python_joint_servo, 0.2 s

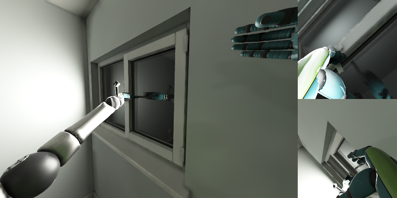R joints 42 118 22 125 90 -29 134, 311 -212 1630, 52 85 10, 79 -53 31, 96, tips 15 -12 123, 21 106 124, 4 106 125, -13 107 122, -28 104 102. L joints 101 6 -62 34 -143 24 -65, 871 39 1481, 64 -77 -1, -76 -64 -15, 96, tips 15 12 123, 21 -106 124, 2 -107 125, -12 -108 121, -28 -104 102. Camera 142 -9 1517, 99 -10 -8, -10 -99 0
right.servo_j([0.738, 2.067, 0.392, 2.190, 1.570, -0.510, 2.342])
right.gripper.move(0.096)
right.move_thumb(0.015, -0.012, 0.123)
right.move_index(0.021, 0.106, 0.124)
right.move_middle(0.004, 0.106, 0.125)
right.move_ring(-0.013, 0.107, 0.122)
right.move_little(-0.028, 0.104, 0.102)
left.servo_j([1.767, 0.102, -1.089, 0.598, -2.502, 0.425, -1.141])
left.gripper.move(0.096)
left.move_thumb(0.015, 0.012, 0.123)
left.move_index(0.021, -0.106, 0.124)
left.move_middle(0.002, -0.107, 0.125)
left.move_ring(-0.012, -0.108, 0.121)
left.move_little(-0.028, -0.104, 0.102)

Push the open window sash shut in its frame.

right.servo_j([0.736, 2.067, 0.391, 2.189, 1.569, -0.509, 2.343])
left.servo_j([1.796, 0.082, -1.121, 0.546, -2.466, 0.317, -1.243])
left.move_middle(0.003, -0.107, 0.125)
left.move_ring(-0.009, -0.104, 0.123)
